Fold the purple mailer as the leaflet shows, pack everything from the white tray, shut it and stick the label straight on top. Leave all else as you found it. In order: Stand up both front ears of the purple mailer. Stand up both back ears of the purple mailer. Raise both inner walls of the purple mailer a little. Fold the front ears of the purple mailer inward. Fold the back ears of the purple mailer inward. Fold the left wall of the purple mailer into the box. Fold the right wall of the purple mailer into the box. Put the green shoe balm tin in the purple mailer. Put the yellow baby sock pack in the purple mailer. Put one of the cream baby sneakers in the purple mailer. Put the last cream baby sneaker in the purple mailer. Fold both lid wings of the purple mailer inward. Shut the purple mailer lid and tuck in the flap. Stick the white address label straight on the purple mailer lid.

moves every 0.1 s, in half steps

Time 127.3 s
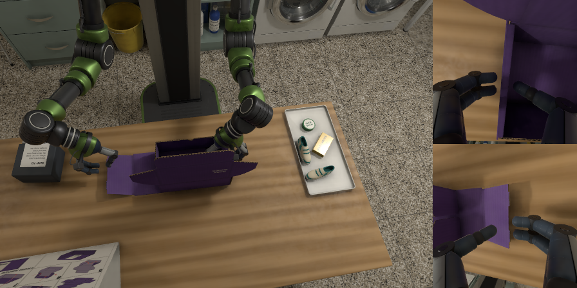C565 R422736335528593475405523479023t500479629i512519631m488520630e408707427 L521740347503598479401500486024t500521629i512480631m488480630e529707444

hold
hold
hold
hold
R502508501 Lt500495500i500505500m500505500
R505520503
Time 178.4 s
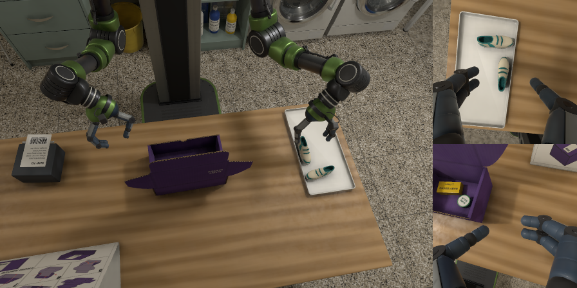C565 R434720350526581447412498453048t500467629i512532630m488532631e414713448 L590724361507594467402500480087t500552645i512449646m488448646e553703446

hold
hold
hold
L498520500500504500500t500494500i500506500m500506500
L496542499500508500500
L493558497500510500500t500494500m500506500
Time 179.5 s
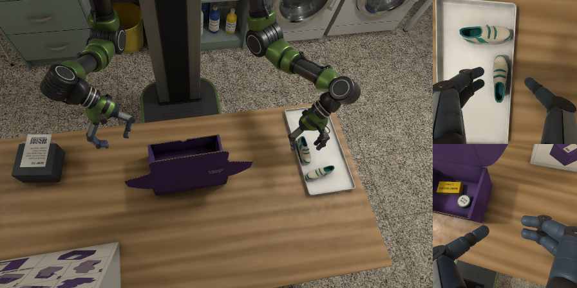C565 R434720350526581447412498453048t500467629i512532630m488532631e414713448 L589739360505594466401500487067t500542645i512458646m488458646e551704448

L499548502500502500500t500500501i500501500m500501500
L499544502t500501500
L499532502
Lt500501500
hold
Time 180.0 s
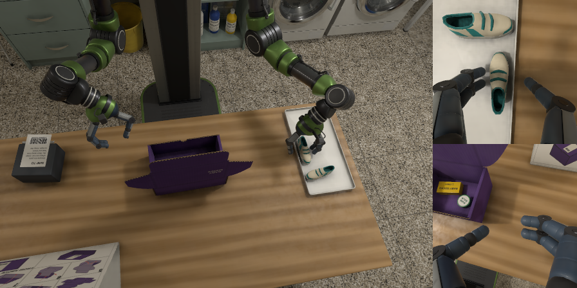C565 R434720350526581447412498453048t500467629i512532630m488532631e414713448 L589747360504594466401500487066t500542645i512459646m488459646e551704448

hold
hold
Lt500496500i500504500m500504500
Lt500495500i500505500m500505500
Lt500495500
Lt500495500i500505500m500505500
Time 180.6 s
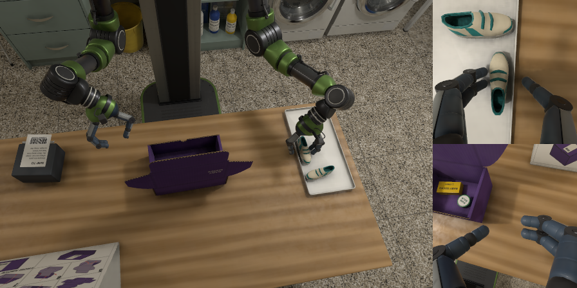C565 R434720350526581447412498453048t500467629i512532630m488532631e414713448 L589747360505594466401500487057t500538646i512464646m488464646e551704448

Lt500495500i500505500m500505500
Lt500495500i500505500m500505500
Lt500495500i500505500m500505500
Lt500495500i500505500m500504500
Lt500495500i500505500m500504500
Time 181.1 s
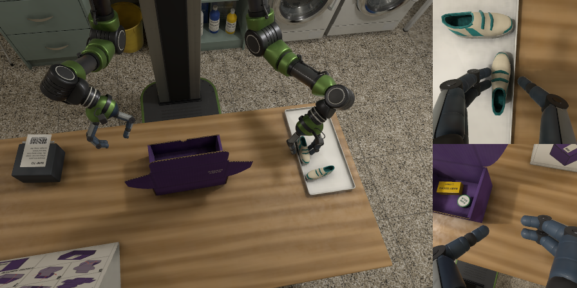C565 R434720350526581447412498453048t500467629i512532630m488532631e414713448 L589747360505594466401500487045t500531646i512469646m488470646e551704448

Lt500495500i500505500m500504500
Lt500495500i500505500m500504500
Lt500495500i500505500m500504500
Lt500495500i500505500m500504500
Lt500495500i500505500m500504500
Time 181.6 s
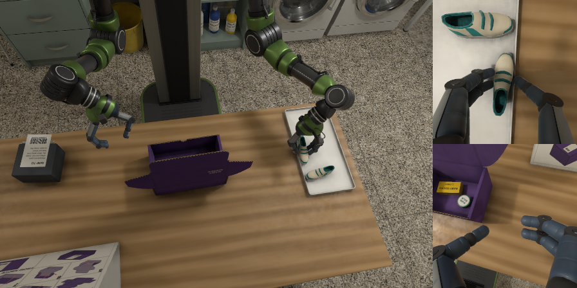C565 R434720350526581447412498453048t500467629i512532630m488532631e414713448 L589747360505594466401500487032t500524646i512475647m488475646e551704448

Lt500499500i500501500m500500501
Lt500495498i500504499m500503499
Lt500490496i500508498m500507498
Lt500484494i500513496m500512496
hold
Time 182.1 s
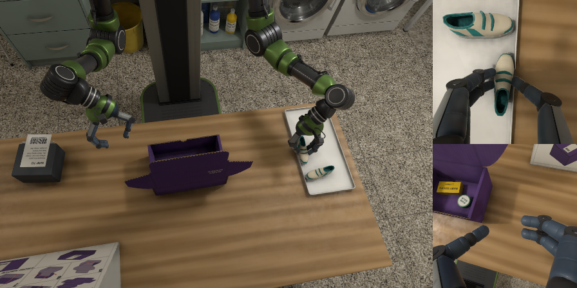C565 R434720350526581447412498453048t500467629i512532630m488532631e414713448 L589747360505594466401500487025t500519644i512477646m488477646e551704448

Lt500487496i500513496m500512497
L499494502t500488496
L499458502
L496416501t500491497i500511497m500510498
L487382499t500493498i500509498m500508498
L473374498
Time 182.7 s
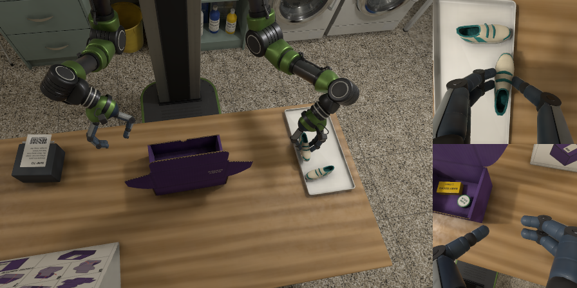C565 R434720350526581447412498453048t500467629i512532630m488532631e414713448 L588737360505594466401500487024t500518644i512478646m488477646e551704447

L441394493500498500500t500490497i500510497m500509497
L411424488t500489496i500511497m500510497
L383456484t500487495i500512496m500511497
L370478481t500492497i500508497m500507498
L364490481
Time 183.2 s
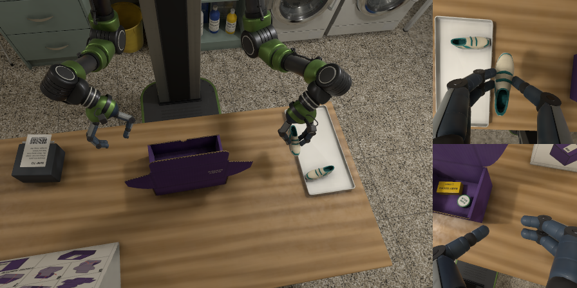C565 R434720350526581447412498453048t500467629i512532630m488532631e414713448 L574722357505594466401501486024t500519644i512478647m488477646e546705446

L362496481500498500500
L362498481i500508498
L362498481
L362498481499498502500
L362498481
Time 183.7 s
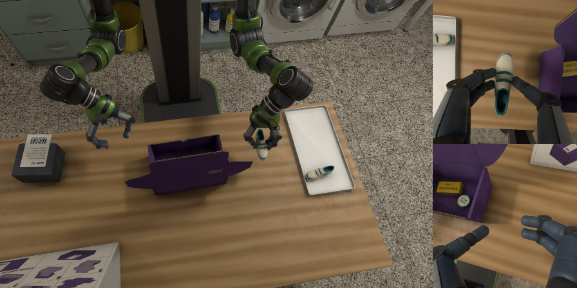C565 R434720350526581447412498453048t500467629i512532630m488532631e414713448 L544722352506594467401501485025t500519644i512478646m488477646e535707448

L362498481
L362498481
L362498481498498500500
L364498481
L364498481
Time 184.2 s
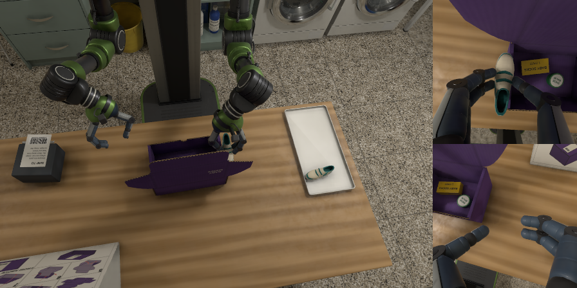C565 R434720350526581447412498453048t500467629i512532630m488532631e414713448 L517722348506594466401501484025t500519644i512478646m488477646e527708447

L364498481500498502500
L362498481t500491497m500508498
L362498481t500489496i500510497m500509497
L362498483498498500500t500488496i500511497m500510497
L371498483t500487495i500512496m500511496
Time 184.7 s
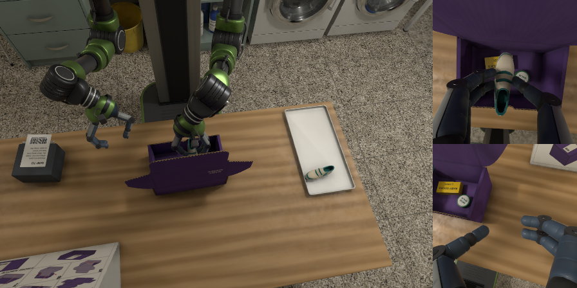C565 R434720350526581447412498453048t500467629i512532630m488532631e414713448 L489722343506594467402501483024t500519644i512478646m488477646e518705442

L405498490t500486495m500512496
hold
hold
Lt500491497i500508498m500508498
L500498502
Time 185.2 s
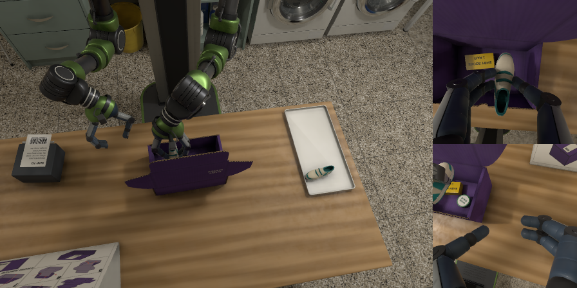C565 R433720350526581447412498453048t500467629i512532630m488532631e414713448 L477722341507594466402501482024t500519644i512478646m488478646e513704440

hold
L500504502
L501534504
L501566504
L501588506
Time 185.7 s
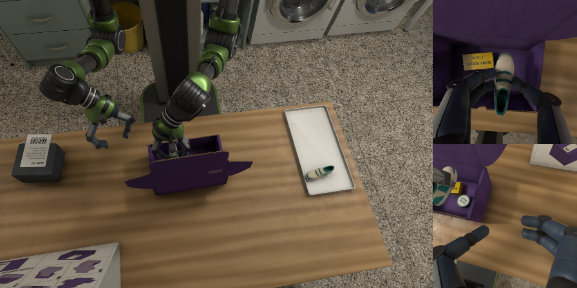C565 R433720350526581447412498453048t500467629i512532630m488532631e414713448 L477726341506594466402500482024t500519644i512478646m488477646e514704441

L501592506500498500500
L501580506
L501562504
L501538504
hold
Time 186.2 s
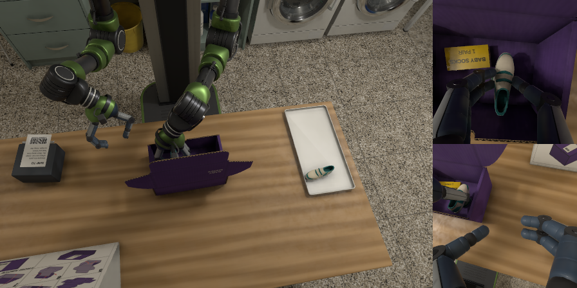C565 R433720350526581447412498453048t500467629i512532630m488532631e414713448 L477741342507594467402501481024t500519644i512478646m488477646e515706445

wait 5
L502498501
hold
hold
Lt500496499i500504499m500504499
Lt500501500i500501500m500501500
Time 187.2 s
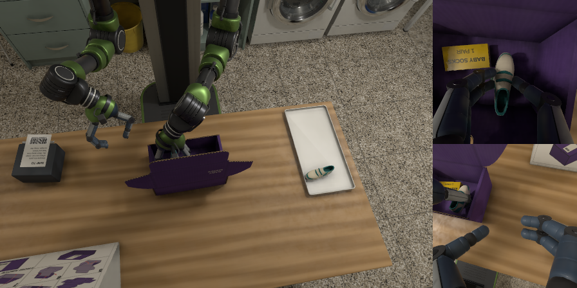C565 R433720350526581447412498453048t500467629i512532630m488532631e414713448 L477742342507594467402500481025t500519644i512478647m488477646e515706445

Lt500501500i500498500m500498500
Lt500502500i500497500m500497500
Lt500503500i500496500m500496500
Lt500506500i500496500m500495500
Lt500506501m500498500
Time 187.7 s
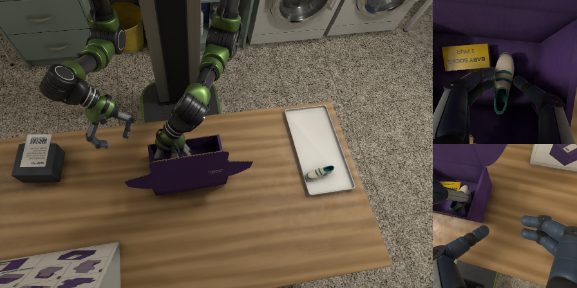C565 R433720350526581447412498453048t500467629i512532630m488532631e414713448 L477742342507594467402500481035t500524645i512473647m488472647e515706445

Lt500505501m500499500
hold
Lt500502500
L503474503
L503432503
L509394504500498500500
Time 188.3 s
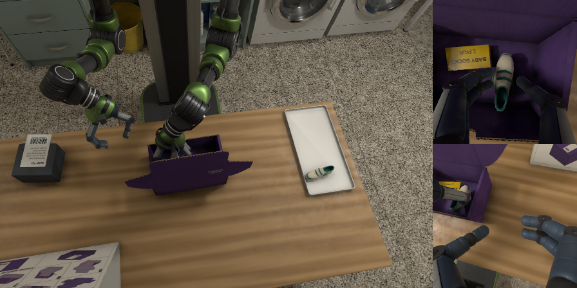C565 R433720350526581447412498453048t500467629i512532630m488532631e414713448 L477739342507594466402500481040t500529645i512472647m488472647e515706445

L522378507500492500500
L551396517500482500500
L586430527500468500500
L615464535500458500500
L630484539500452500500
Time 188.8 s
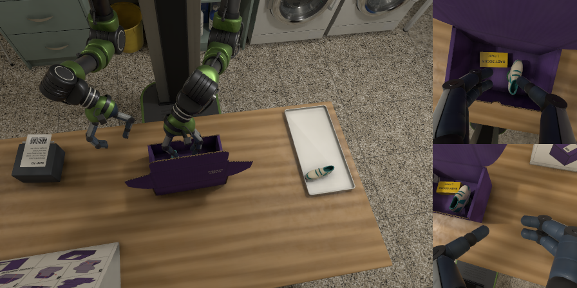C565 R433720350526581447412498453048t500467629i512532630m488532631e414713448 L486721344510594467404500471040t500529645i512472647m488472647e517706445

L635492540500450500500
L637496540500450500500
L637496540502450500500
L637496540501450498500
L638496535500450498500
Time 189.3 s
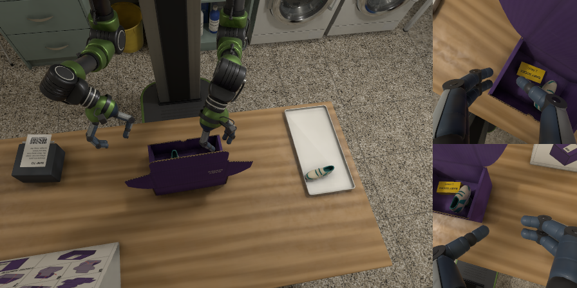C565 R434720350526581447412498453048t500467629i512532630m488532631e414713448 L516720353521594473422500438040t500529645i512472647m488472647e523710454

L638498529500450498500
L638500519500450498500
L638502509500448498500
L637504497500448500500
L636504484500448500500
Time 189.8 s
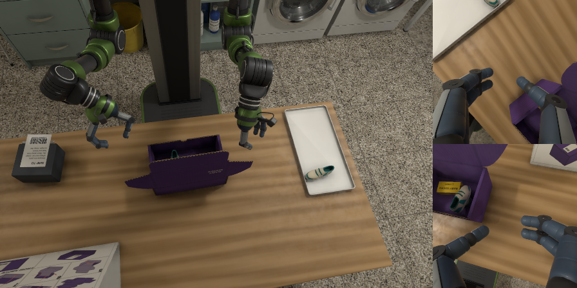C565 R434720350526581447412498453048t500467629i512532630m488532631e414713448 L544720356529594482448500414040t500529645i512472647m488472647e528710456

L638506474500450498500
L638506465500450498500
L637508462500450498500
L636506458500450498500
L636506458500450498500
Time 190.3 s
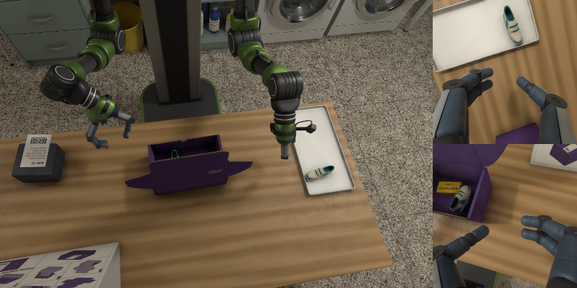C565 R434720350526581447412498453048t500467629i512532630m488532631e414713448 L571722350533594494481500402040t500529645i512472647m488472647e535707446

L635506456500450498500
L635508456500450498500
L635508456500450498500
L613506463500460498500
L573502477498474499500
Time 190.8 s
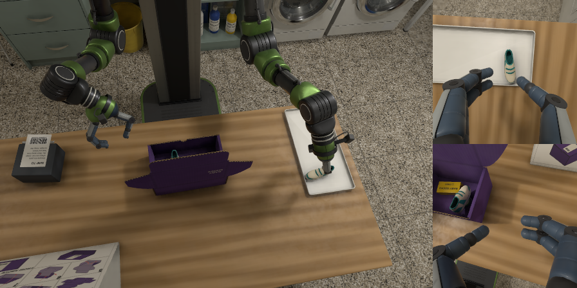C565 R434720350526581447412498453048t500467629i512532630m488532631e414713449 L598724342533594506515501401040t500529645i512472647m488472647e545698432

hold
hold
hold
hold
hold
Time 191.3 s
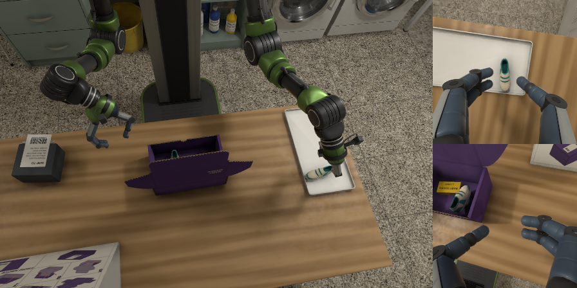C565 R434720350526581447412498453048t500467629i512532630m488532631e414713449 L602724340533594507520500402040t500529645i512472647m488472647e547696430

hold
hold
hold
L497498503
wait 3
L498516499500496500500t500504500i500496500m500496500
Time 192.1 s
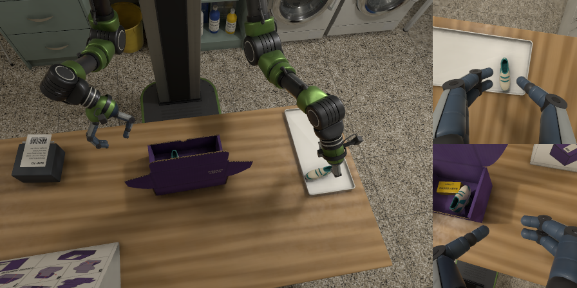C565 R434720350526581447412498453048t500467629i512532630m488532631e414713449 L602724340533594507520500402040t500529645i512472647m488472647e547696430

L497534495500494500500t500513500i500487500m500487500
L494548493500492500500t500513500
L494552493500492500500
L495552495500492500500
L497550497500492500500
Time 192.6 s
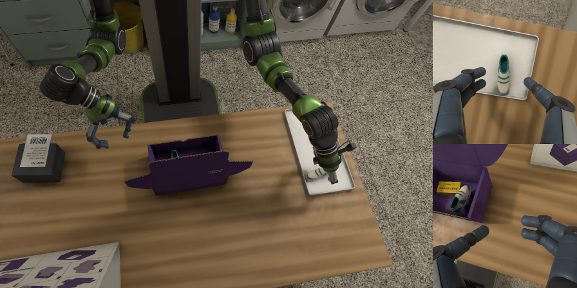C565 R434720350526581447412498453048t500467629i512532630m488532631e414713449 L601734339533594509526500403065t500542645i512460647m488460647e546696430

L498546499
L498544500
L498542500
L498540500
L499538502
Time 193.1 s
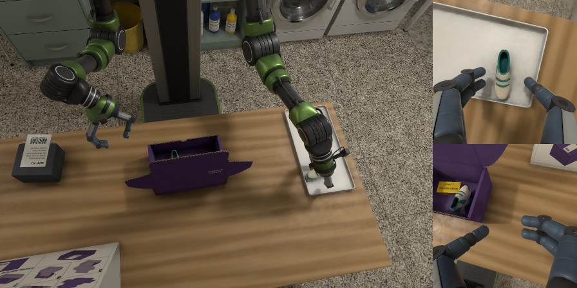C565 R434720350526581447412498453048t500467629i512532630m488532631e414713449 L601743338533594510528500404066t500542645i512459647m488459646e546696430

L499536502
L499526502
hold
hold
hold
hold
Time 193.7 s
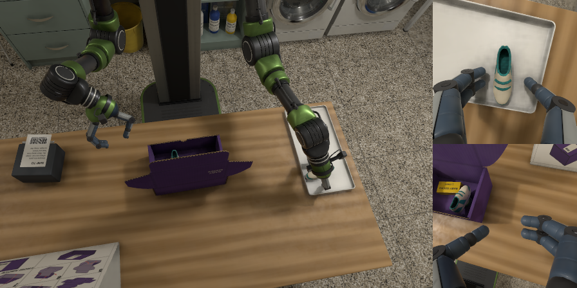C565 R434720350526581447412498453048t500467629i512532630m488532631e414713449 L601747338533594510528500404066t500542645i512459647m488459646e546697430

L500498502t500496500i500504500m500504500
Lt500495500i500505500m500505500
Lt500495500m500505500
Lt500495500i500505500m500505500
Lt500495500i500505500m500505500
Lt500495500i500505500m500505500
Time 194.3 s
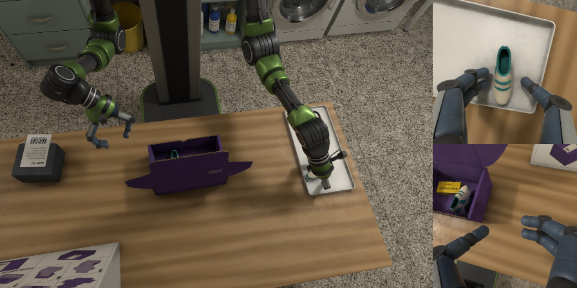C565 R434720350526581447412498453048t500467629i512532630m488532631e414713449 L601747338533594510527500404053t500535645i512466647m488465647e546697430

Lt500495500i500505500m500505500
Lt500495500i500505500m500505500
Lt500495500i500505500m500505500
Lt500495500i500506500m500505500
Lt500495500i500506500m500505500
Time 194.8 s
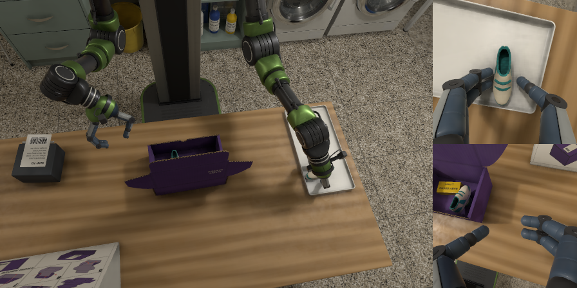C565 R434720350526581447412498453048t500467629i512532630m488532631e414713449 L601747338533594510527500404039t500528645i512473647m488472647e546697430

Lt500495500i500506500m500505500
Lt500495500i500506500m500505500
Lt500495500i500506500m500505500
Lt500495500i500506500m500505500
Lt500499500i500502500m500501500
Lt500493498i500506498m500505499
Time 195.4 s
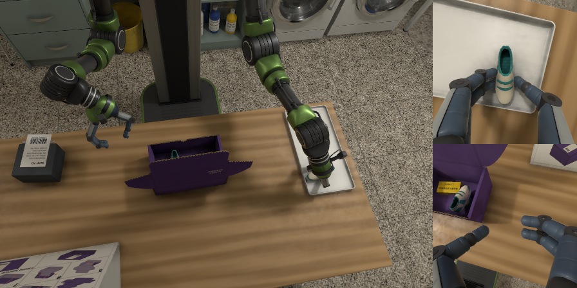C565 R434720350526581447412498453048t500467629i512532630m488532631e414713449 L601747338533594510528500404027t500523646i512479648m488478647e546697430

Lt500487495i500510496m500509497
L500492502t500483493i500513494m500513495
L500456502i500513495
L499412502i500514495m500513495
L489382505500504500500m500514496
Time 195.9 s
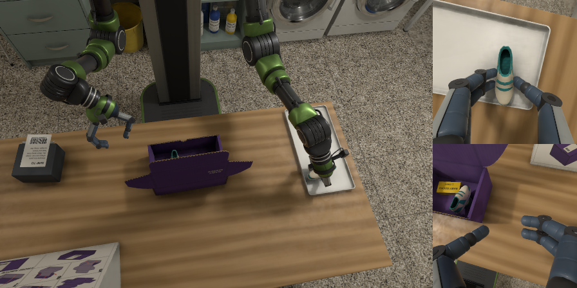C565 R434720350526581447412498453048t500467629i512532630m488532631e414713449 L601744338533594510527500404025t500520645i512480646m488478646e546696430

L472374511500508500500
L443394522500520500500
L415422530500532500500
L392454538502542500500
L380476541502546500500
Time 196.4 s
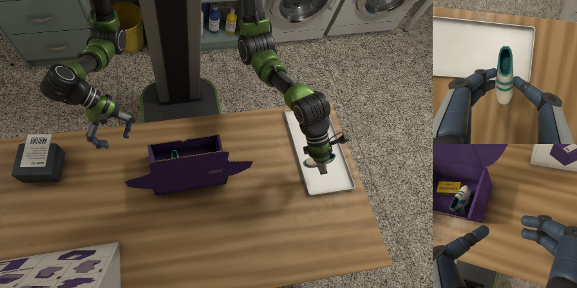C565 R434720350526581447412498453048t500467629i512532630m488532631e414713449 L590723342534594504513500401025t500521645i512480646m488478647e542700434

L377488543502548500500
L375494544500550502500
L375498544500550502500
L375498544500550502500
L378498539500550500500
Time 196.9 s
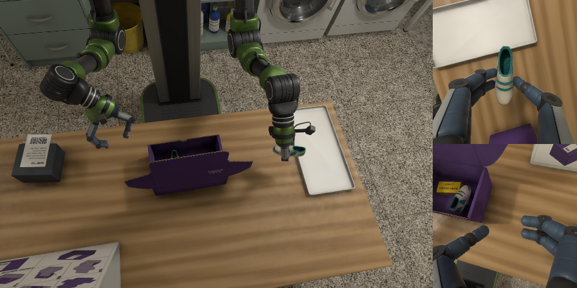C565 R434720350526581447412498453048t500467629i512532630m488532631e414713448 L565721349534594493479500402025t500521645i512480646m488478647e533707446

L379498535500550500500
L383500526500550500500
L387500518502548501500
L393500507502548501500
L397500500500548502500
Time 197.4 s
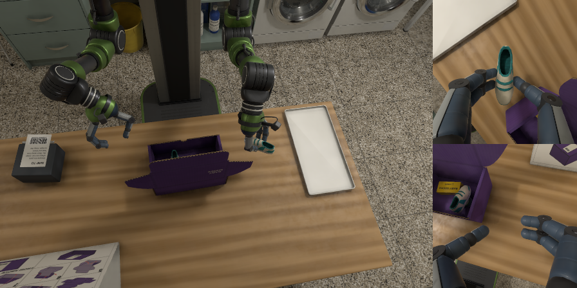C565 R434720350526581447412498453048t500467629i512532630m488532631e414713448 L544721353530594483450500413025t500521645i512480646m488478647e528710454

L401502490500550502500
L404500484500550502500
L406500477500550502500
L410500474500548500500
L411502470500548500500
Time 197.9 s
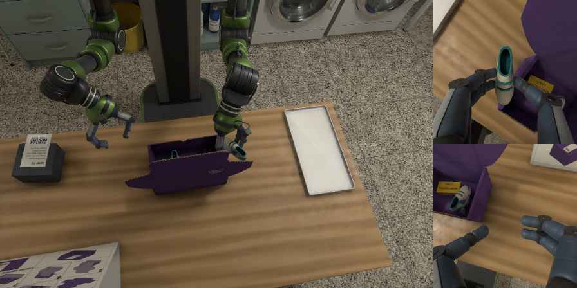C565 R434720350526581447412498453048t500467629i512532630m488532631e414713448 L522721350522594474422501437025t500521645i512480646m488478647e525709452

L412500467500548502500
L412500467500550502500
L412500467499550502500
L414500467499550502500
L417500470499546502500
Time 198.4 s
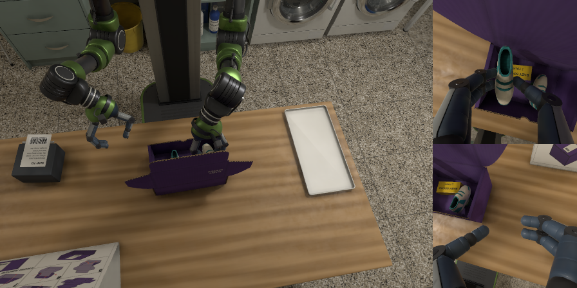C565 R434720350526581447412498453048t500467629i512532630m488532631e414713448 L504722342512594468406501467025t500521645i512480646m488478647e522706444

L442500479500534500500
L467500489
L487498497
hold
hold
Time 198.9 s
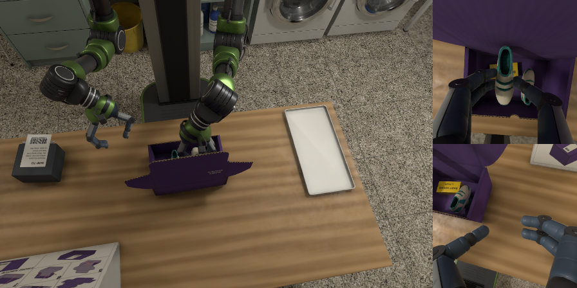C565 R433720350526581447412498453048t500467629i512532630m488532631e414713449 L496722339507594467402501482025t500521645i512480646m488478647e520704440

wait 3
L503498503
hold
hold
L502498501
hold
hold
L502532501
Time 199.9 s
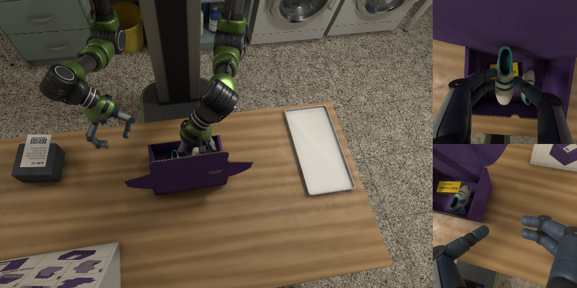C565 R433720350526581447412498453048t500467629i512532630m488532631e414713448 L497722339507594467402501482025t500520645i512480646m488478647e520704440

L502564501
L502586501
L502584500498502500500
L502572500
L500556502
